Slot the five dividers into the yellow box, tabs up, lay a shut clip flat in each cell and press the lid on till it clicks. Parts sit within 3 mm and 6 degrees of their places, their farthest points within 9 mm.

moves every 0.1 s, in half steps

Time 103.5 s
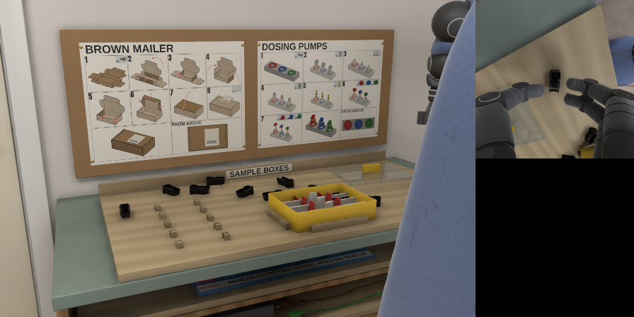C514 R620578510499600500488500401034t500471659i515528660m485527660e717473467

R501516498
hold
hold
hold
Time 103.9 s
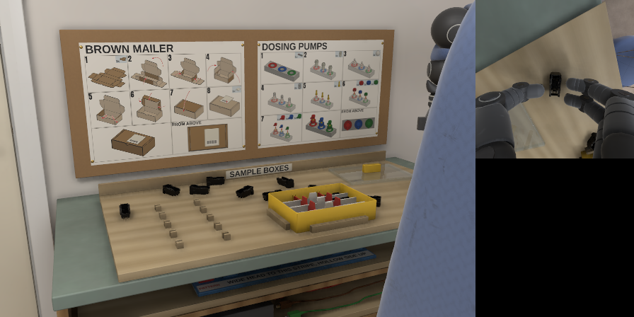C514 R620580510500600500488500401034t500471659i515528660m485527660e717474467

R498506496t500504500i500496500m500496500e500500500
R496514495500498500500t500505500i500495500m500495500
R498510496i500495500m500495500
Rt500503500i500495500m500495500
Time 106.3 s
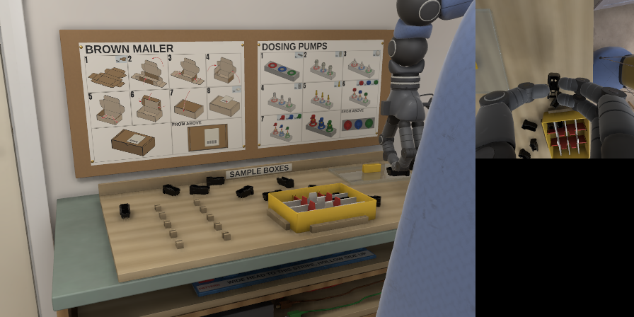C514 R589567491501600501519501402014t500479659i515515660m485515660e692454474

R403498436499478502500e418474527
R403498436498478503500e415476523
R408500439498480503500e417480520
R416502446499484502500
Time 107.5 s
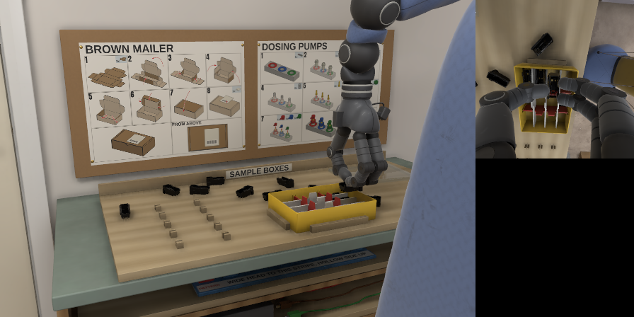C514 R560570472500600500538500408014t500479659i515515660m485515660e662447481

R499512497
R499522497
R498526496
R498524496e495514511
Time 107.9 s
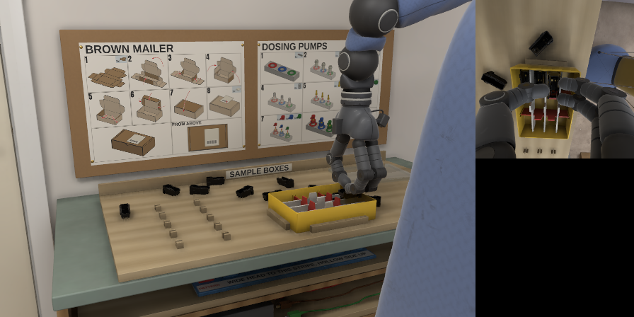C514 R560573472500600500538500408014t500479659i515515660m485515660e661449483

R499518497e500510507
Re504508505
R500502496
hold
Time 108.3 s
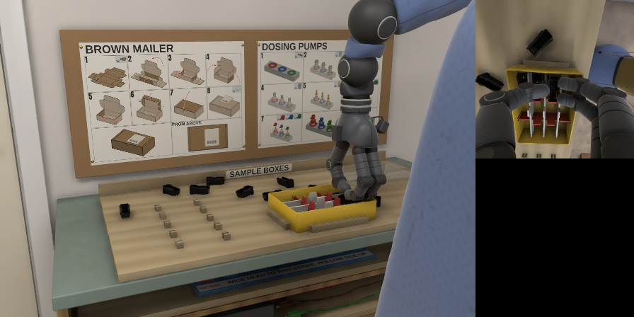C514 R560577472500600500538500408014t500479659i515515660m485515660e660450484

hold
R498496499t500506498i500495498m500495498
R498494499t500502499i500498499m500498499
R499492497t500499500i500501500m500501500
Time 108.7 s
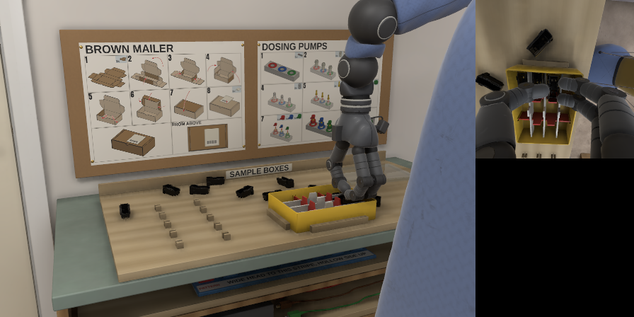C514 R560577472500600500538500408014t500479660i515515660m485515660e660450484

R499488497t500498499i500503500m500503500
R499478497t500496500i500504500m500504500
R499470497t500491500i500510500m500510500
R499478497t500493500i500510500m500510500
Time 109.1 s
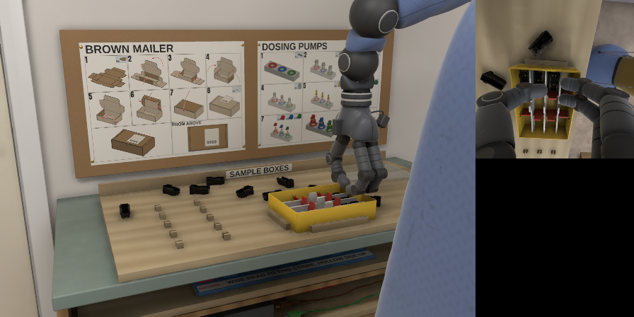C514 R560573472500600500538500408023t500475659i515520660m485520660e662448482

hold
hold
hold
R501488498t500499500i500502500m500502500
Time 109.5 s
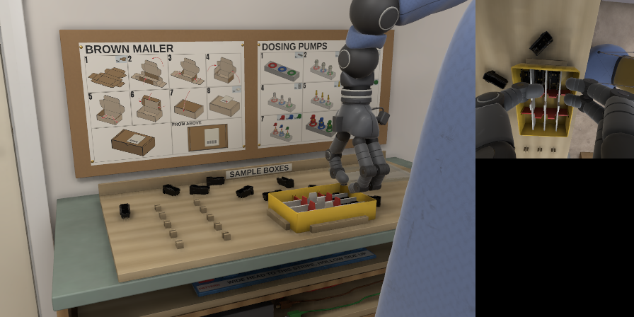C514 R560572472500600500538500408035t500470659i515527660m485527661e662448482

R506478499t500492502i500510504m500510504e518492490
R513476501500494500500t500489510i500518517m500518517e523492489
R519480500498486499500t500482517i500515515m500515515e525496490
R522486502499478497500e524498491
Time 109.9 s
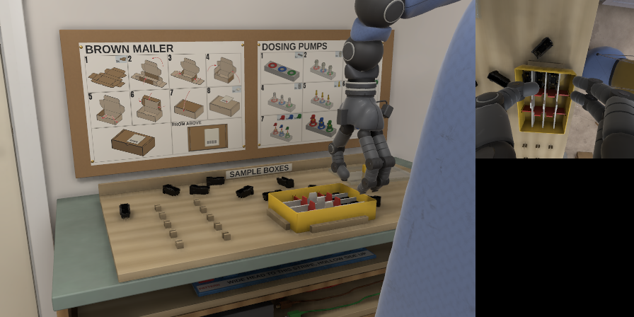C514 R562569473500600500541500409058t500461666i515541672m485541672e665446480

R524490503499472497500i500505503m500505503e521500492
R526494504498468496500t500496502i500503502e520500494
R527494502498466496500t500499500
R527496502498466496500
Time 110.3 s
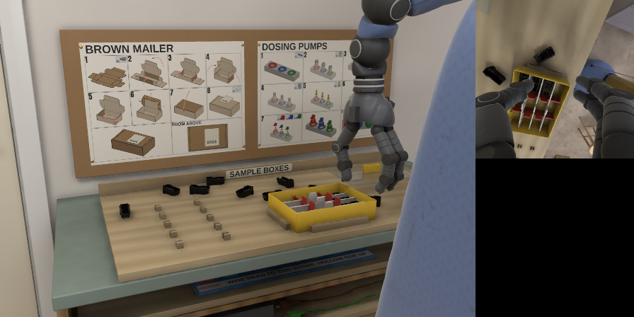C514 R569567474502600498561497421077t500449677i515548678m485548678e669445478

R527496502498468496500t500501500
R526498504498468496500
R526500504498466496500
R527500502498468496500e515500495
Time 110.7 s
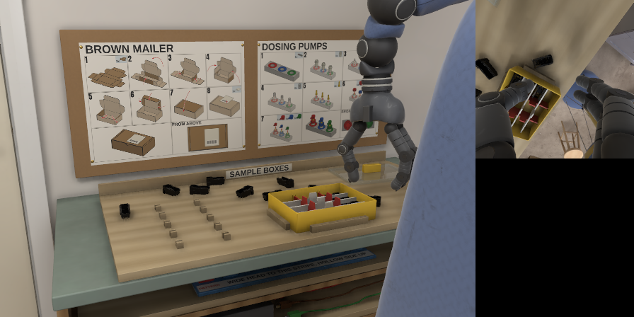C514 R574567475505600497579494439077t500449677i515548678m485549678e673446477

R527502502498470496500e515500495
R525504501497476498500e518504497
R522508502498486499500
R518512502500494500500
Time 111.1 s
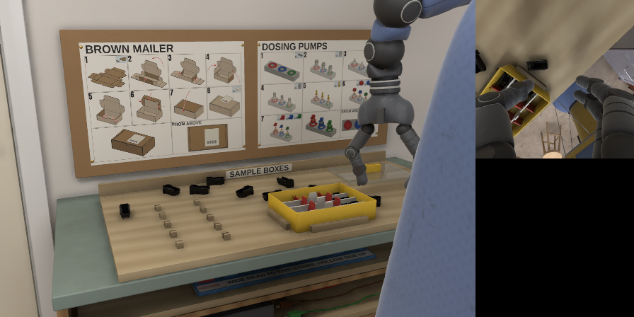C514 R580568476507600496588492453076t500449677i515548678m485549678e676446476

R512516500
R506510499
hold
R499498497
hold
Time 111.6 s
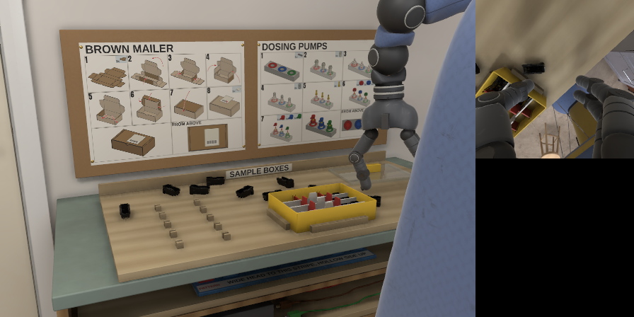C514 R582571476507600496588492454076t500449677i515548678m485549678e678448476

R499500497
R498512499501500498500
R497524498
R498528496
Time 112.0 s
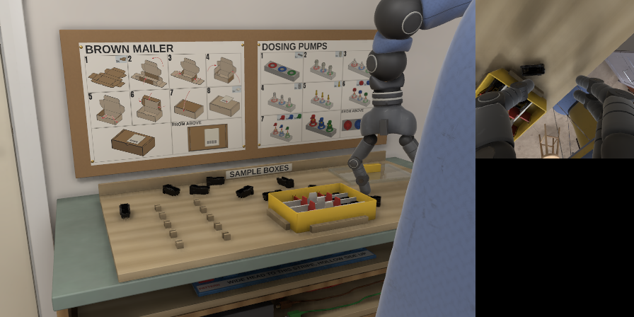C514 R581575476508600496588491454076t500449677i515548678m485549678e676449478

R501524498
R506512506500500500500
R512502515
R519498523e523506493
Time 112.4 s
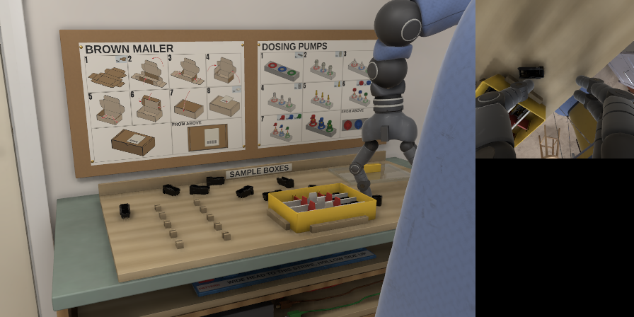C514 R584578479508600496588491454076t500449677i515548678m485549678e677452479

R523498528
R520498524
R515496518
R505488508
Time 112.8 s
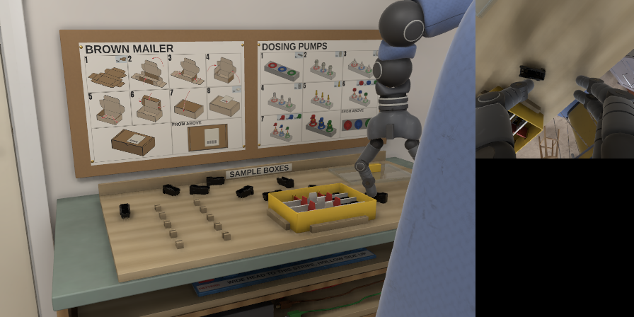C514 R587577484508600496588491454076t500450677i515548678m485549678e681453478

R498482499
R496486495
hold
hold
hold
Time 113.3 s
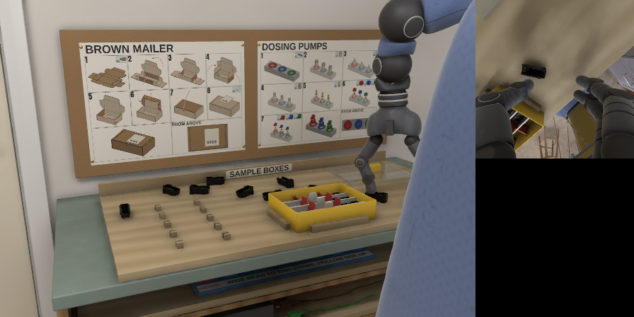C514 R587576484508600496588491454076t500450677i515548678m485549678e681452477

R499488497t500507493i500492491m500492491
R497478498t500511487i500488485m500488485
R496476500501506498500t500512484i500487484m500487484
R496482502501512498500t500511488i500489490m500489490
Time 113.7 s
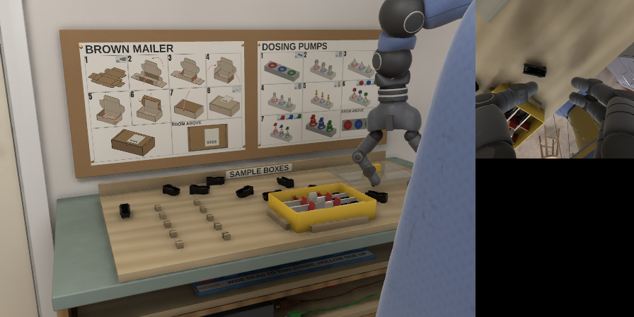C514 R587573484508600496587491452053t500461665i515536664m485536664e681450476

R495488504501522498500i500497496m500496496
R494490506502530501500t500505498i500497499m500497499e504500498
R491490506503534499500t500503500i500497500m500496500e503500499
R491488506503534499500t500501502i500499500m500499500e501504503
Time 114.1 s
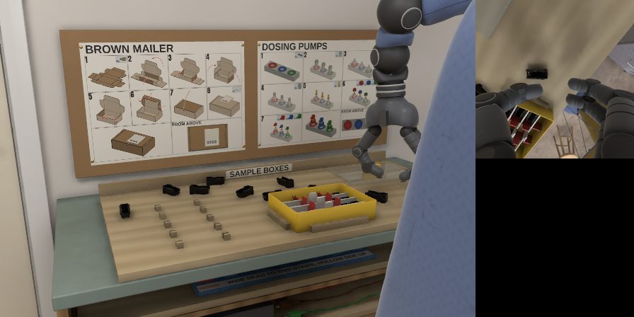C514 R586571485508600496576491436039t500469659i515530660m485530660e681450476

R491492506503534499500t500495503i500497499m500497499e501508506
R491494506503534499500t500502499i500498500m500499500e501508506
R491496506503534499500t500503498e502508504
R490496508502534501500e502508504
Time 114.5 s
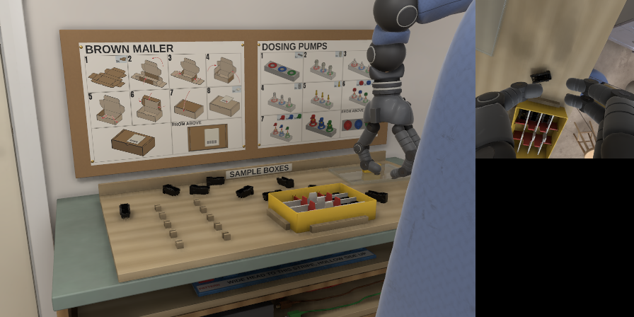C514 R584570487507600496558492419036t500469659i515528660m485528660e680450477

R490498508502534501500
R492498509503536499500
R492500509504536500500
R490500508503534502500
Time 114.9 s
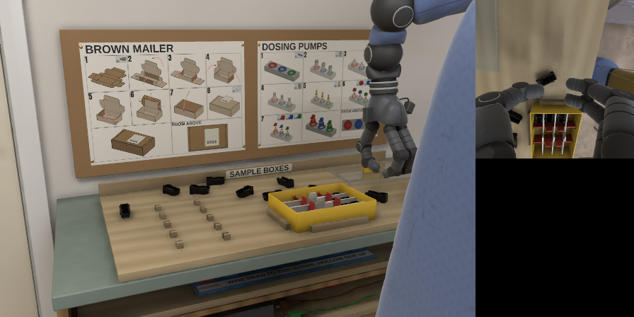C514 R582570490505600496535494407035t500471659i515527660m485528660e680452478

R491500506503534502500
R492502505502534501500e502508504
R492506505503534499500
R492506505504534500500
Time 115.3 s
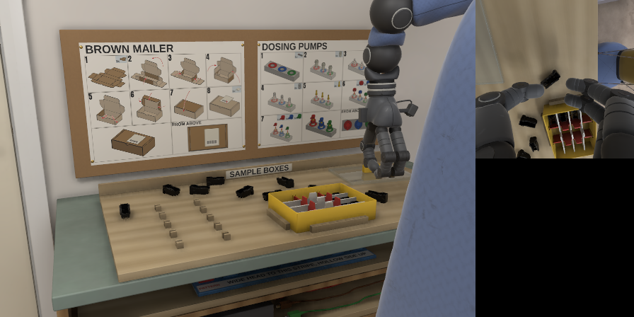C514 R581571491504600496514496401034t500471659i515527660m485528660e680453479

R495508504503534502500
R496508502503534502500
R497510501503534502500
R496510500503534502500e507512504
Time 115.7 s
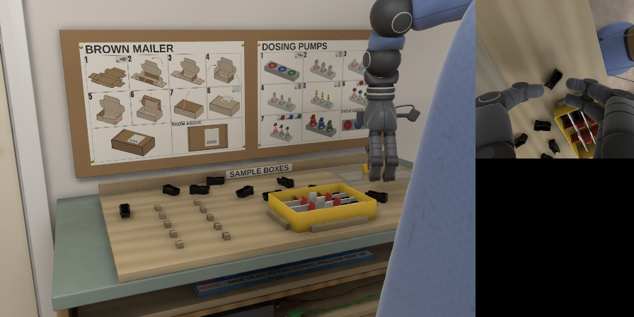C514 R580573493502600498489498401034t500471659i515527660m485528660e681456480

R498510499503532502500
R498510499503530502500
R498512499502524501500
R499512497502516501500
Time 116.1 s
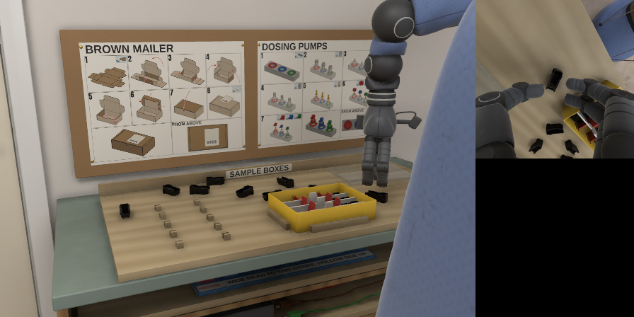C514 R580576493500600500465500406034t500471659i515527660m485528660e682458481

R499516497
R499518497
R499512497
hold
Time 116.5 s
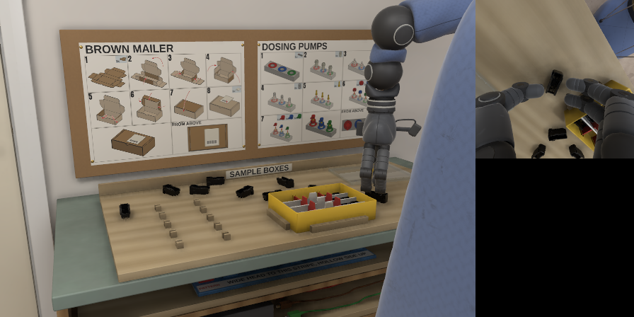C514 R580580493500600500462500407034t500471659i515527660m485528660e682460482

hold
hold
hold
R498484499
R498470499500502500500e505488491
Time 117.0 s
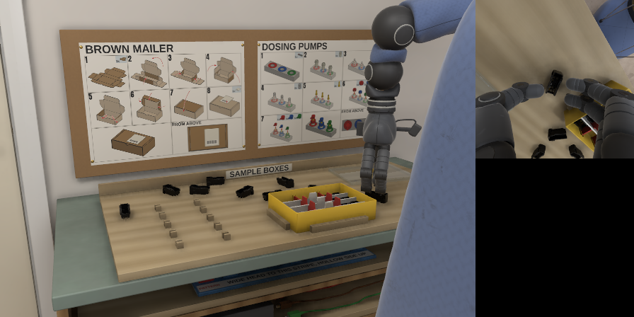C514 R580579493500600500462500407034t500471659i515527660m485528660e682460482

R499454497500510500500e507480485
R500450496500518500500
R502464497500528500500
R503490499498532499500
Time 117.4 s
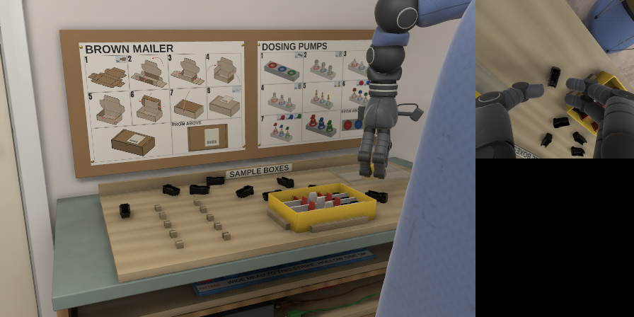C514 R580571493500600500451500413034t500471659i515527660m485528660e684456479

R503520499498528499500
R501540498500522500500e497522512
R499544497
R498532496
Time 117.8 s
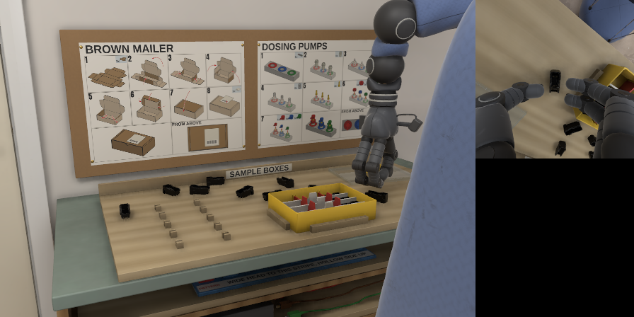C514 R580578493500600500438500422034t500471659i515527660m485528660e683460481

R499516497500500500500
hold
R499498497
hold
R499498497t500503500i500496500m500496500
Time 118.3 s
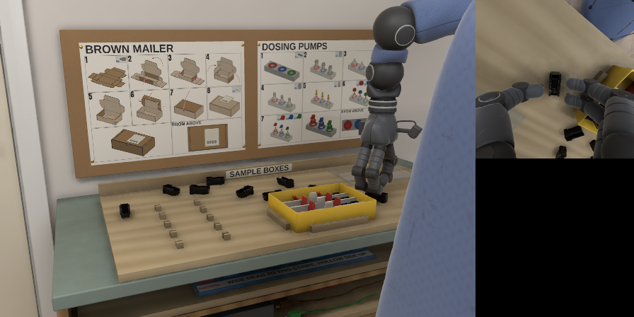C514 R580580493500600500438500422034t500471659i515527660m485528660e683461482

R499506497501500498500t500504500i500495500m500495500
R498514496i500495500m500495500
R498512496t500503500i500495500m500495500
R499502497502500501500t500503500i500495500m500495500
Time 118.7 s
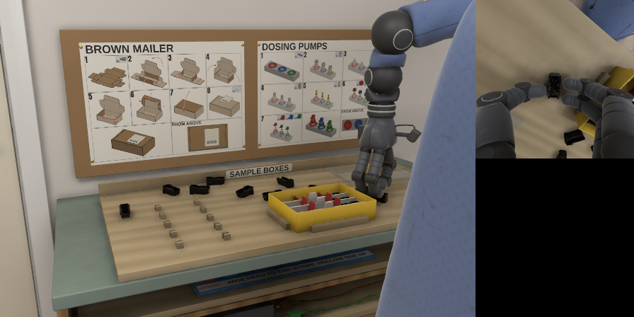C514 R580583493501600500438500422025t500475659i515522660m485523660e681462483

Rt500503500i500495500m500495500
Rt500504500i500495500m500495500
Rt500504500i500495500m500495500
Rt500504500i500495500m500495500
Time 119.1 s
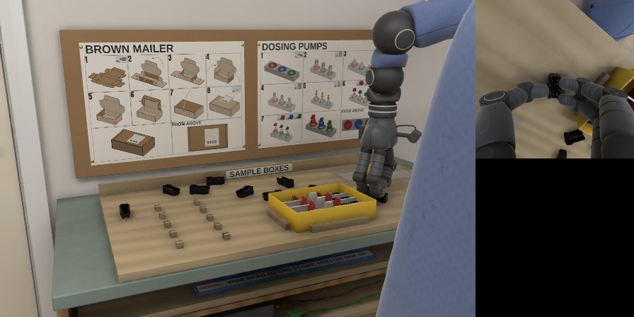C514 R580583493500600501438501422016t500478659i515517660m485517660e682462483

Rt500501500i500495500m500495500
Rt500501498i500499499m500499499
Rt500504497i500497498m500498498
R499496497t500507496i500496497m500497497
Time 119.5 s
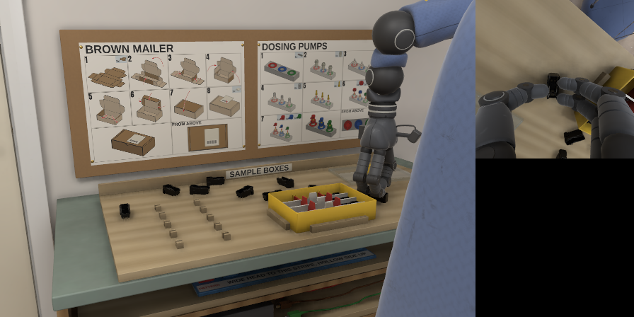C514 R580583493500600501438501422014t500479659i515515660m485515660e682462483

R499486497t500507496i500495497m500496497
R499472497t500508496i500494497m500494498
R499462497500494500500
R498458496500486500500e504480486
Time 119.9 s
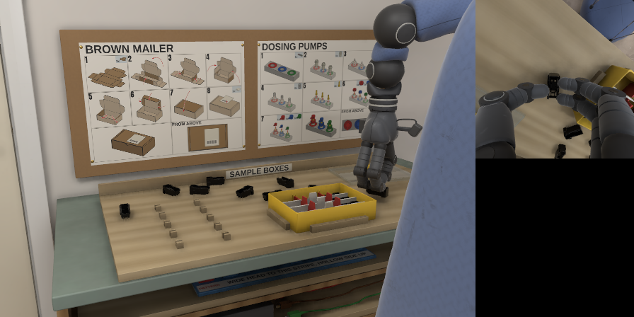C514 R580578493500600501439500421014t500479659i515515660m485515660e683460482

R497458493500476500500
R494458491501468498500
R490466482501466498500
R483474473500464500500
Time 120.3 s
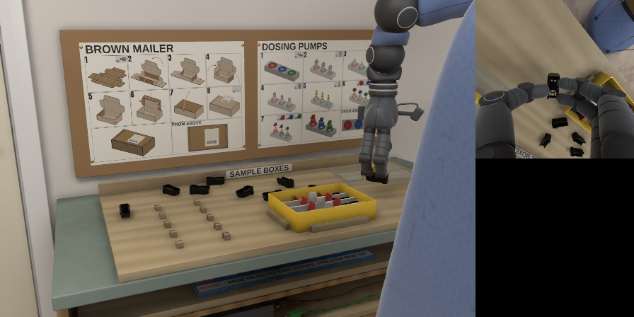C514 R579570491500600501457501410014t500479659i515515660m485515660e682455479

R480480467500464500500
R480486464500466500500e485484498
R478494463498466499500e481486500
R478496463498464499500e483490501
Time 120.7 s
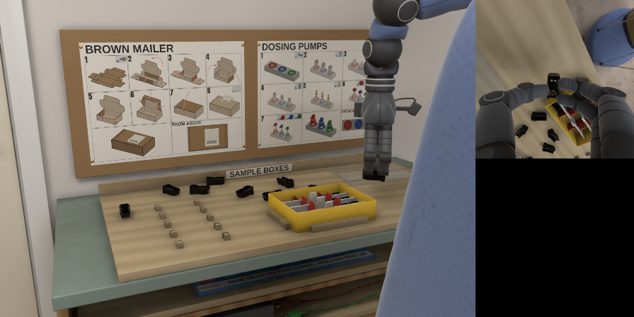C514 R575568484500600501481501402014t500479659i515515660m485515660e679451478

R478498463500464500500e485494502
R479498461500464500500e483494504
R479498461499466502500e485494502
R478498463499466502500
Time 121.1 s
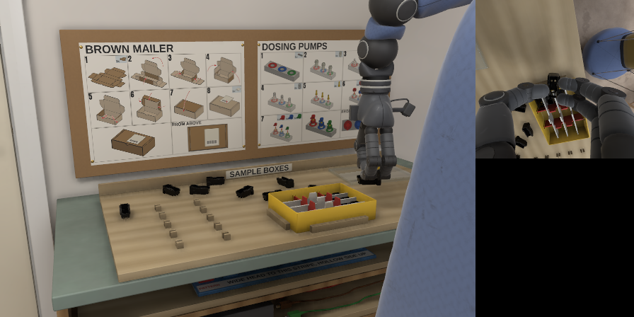C514 R571568477500600501507501400014t500479659i515515660m485515660e674449479

R478498463500464500500
R476498462500466500500
R478500463500470500500
R480502464498474499500
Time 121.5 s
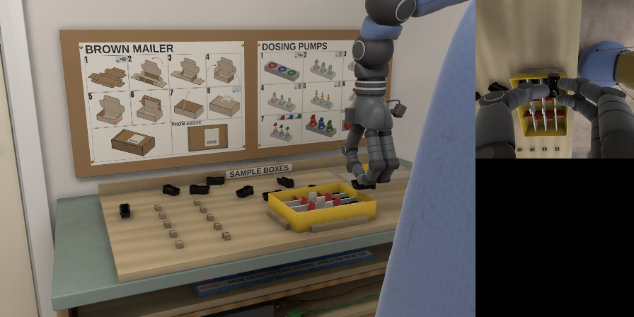C514 R566568470500600501531501405014t500479659i515515660m485515660e668447479

R482506468497484501500
R487508476499494502500
R492506486
Re501498498
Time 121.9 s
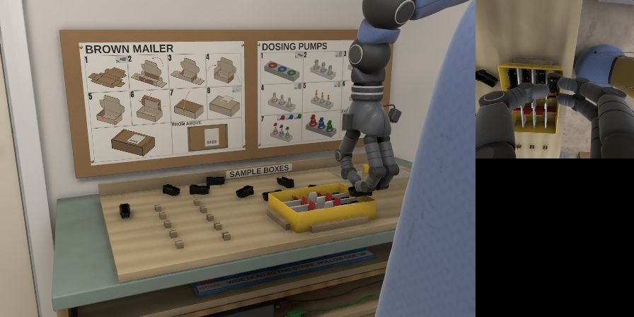C514 R563570465500600500538500408014t500479659i515515660m485515660e664447480

hold
hold
R499506497
R499516497
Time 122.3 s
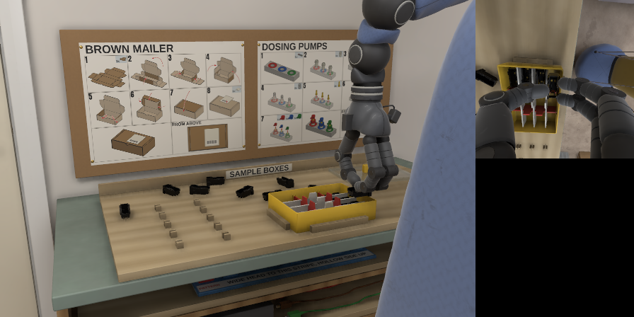C514 R563570465500600500538500407014t500479659i515515660m485515660e664446480

R499522497
R499522497
hold
R499502497
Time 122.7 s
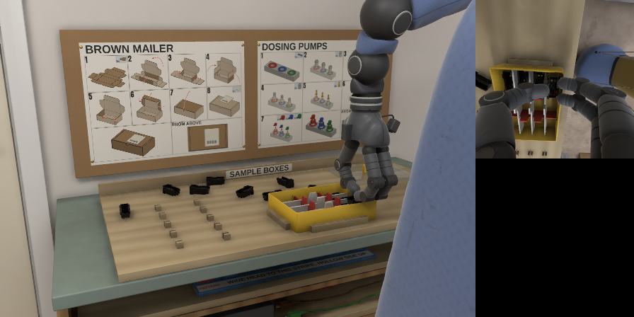C514 R563575465500600500538500407014t500479659i515515660m485515660e663449482

hold
hold
Rt500506497i500495498m500495497
R498496499t500502499i500498499m500498499
R499492497t500499500i500501500m500501500
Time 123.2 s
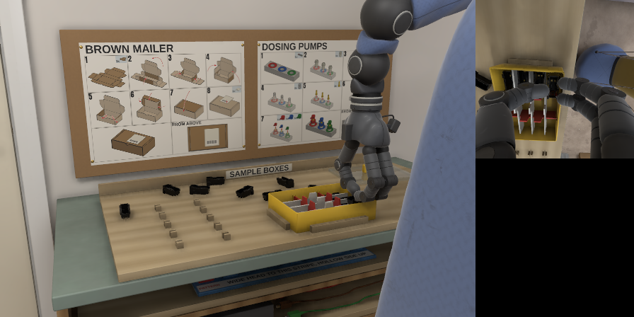C514 R563575465500600500538500407014t500479659i515515660m485515660e663449482

R499488497t500498500i500503500m500503500
R496482502t500496500i500504500m500504500
R493478507t500491500i500511500m500511500
R492482514501508498500t500494500i500510500m500510500
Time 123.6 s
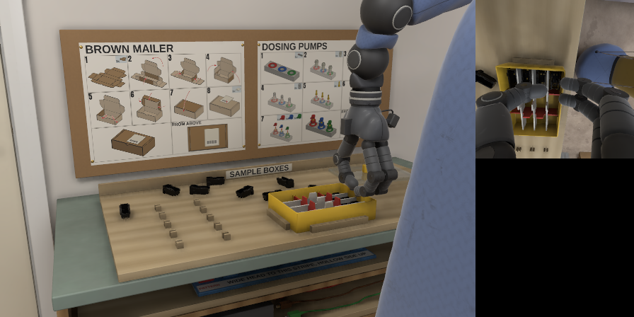C514 R563572466500600500538500407023t500474659i515520660m485520660e663447481

R490486517501516498500
R487490520500526500500e497502501
R487494520500534500500e498504503
R489496522500538500500e497506505
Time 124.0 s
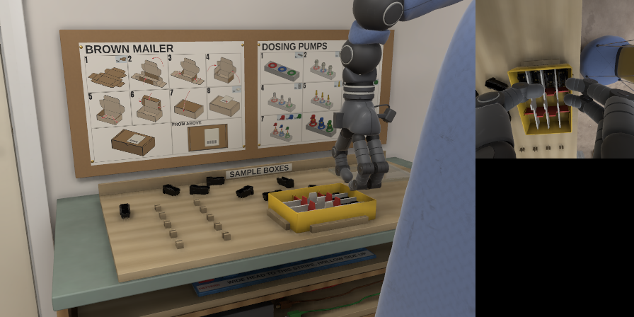C514 R561570470500600500521500402034t500471659i515527660m485527660e662447481

R487496520500538500500
R486496522500538500500
R486496522500538500500
R486498522501538498500
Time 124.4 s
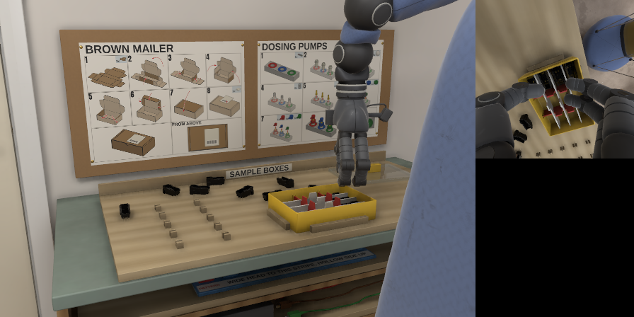C514 R558570476500600499493499400034t500471659i515527660m485527660e661448483

R489498522501536498500e492504505
R487498520500536500500
R487496520502538501500
R487498520502538501500
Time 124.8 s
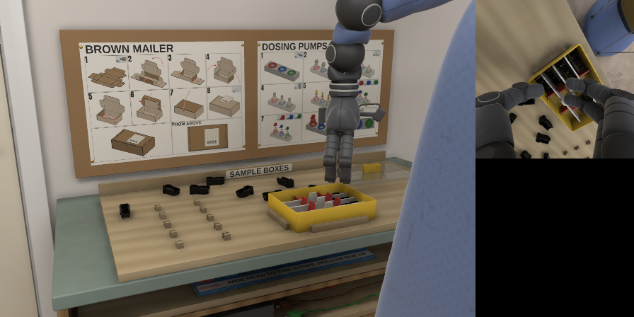C514 R556570481500600500466500406034t500471659i515527660m485527660e659449484

R488498523501538498500
R488498523501538498500e491506506
R487498520500538500500e492506505
R487496520502538501500
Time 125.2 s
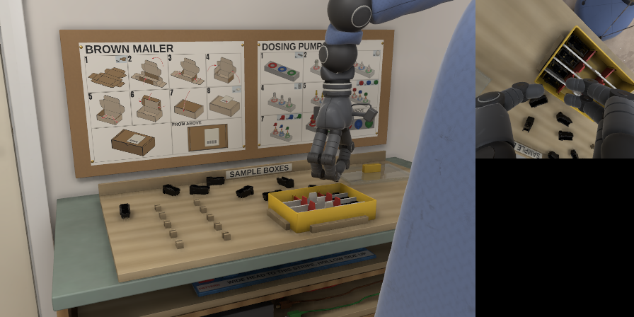C514 R553570486500600500442500419034t500471659i515527660m485527660e656451485

R487496520502538501500
R486498522500538500500
R488498523500538500500
R489498522501536498500
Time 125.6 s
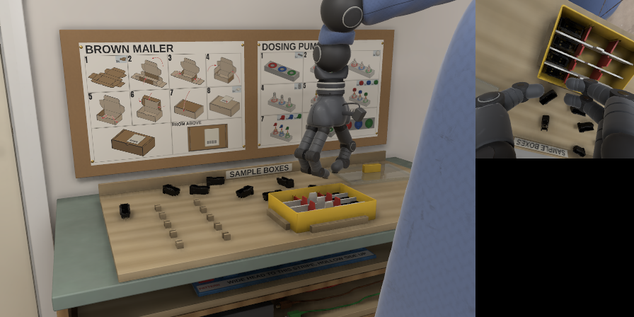C514 R551570491500600499421500438034t500471659i515527660m485527660e655453487

R487498520501536498500e489506507
R486500519500538500500e489506507
R486500522502538501500
R487502520502538501500
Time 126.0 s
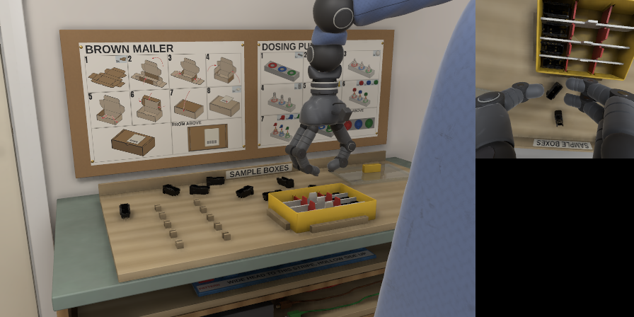C514 R548570496500600500408500462034t500471659i515527660m485527660e652454488

R487504520500538500500
R487506520500538500500
R488508519500536500500
R491512515501536498500e489516510
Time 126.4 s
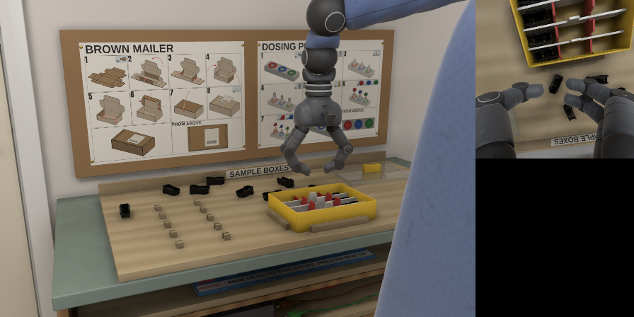C514 R546572501500600499401500489034t500471659i515527660m485527660e650457490

R493516512503536499500e490514508
R493520507502528501500
R497522505500518500500
R499524502500508500500
